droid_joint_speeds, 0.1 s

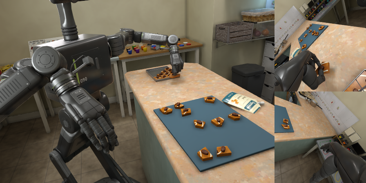R joints 66 64 -40 130 -113 98 -127, 399 -266 1133, 0 0 -100, 100 0 0, 96, tips 15 -12 123, 21 106 124, 4 106 125, -13 107 122, -28 104 102. L joints 93 121 -104 94 126 -73 -87, 170 576 968, 1 0 -100, -64 77 -1, 3, tips 18 -33 107, 18 -57 109, 7 -44 63, -10 -42 56, -22 -41 51. Torso joints 353. Base. Camera 781 -538 1458, -58 69 -42, 79 60 -10

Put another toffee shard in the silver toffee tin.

[0.00, 0.00, 0.00, 0.00, 0.00, 0.00, 0.00, 0.00, 0.000, 0.000, 0.000, 0.000, 0.000, 0.000, 0.000, 0.000, 0.000, 0.000, 0.000, 0.000, 0.000, 0.000, 0.000, -0.10, 0.19, 0.03, -0.33, -0.09, -0.87, -1.28, 1.00, 0.000, 0.000, 0.000, 0.000, 0.000, 0.000, 0.000, 0.000, 0.000, 0.000, 0.000, 0.000, 0.000, 0.000, 0.000, -0.001, 0.000, 0.000, 0.00]
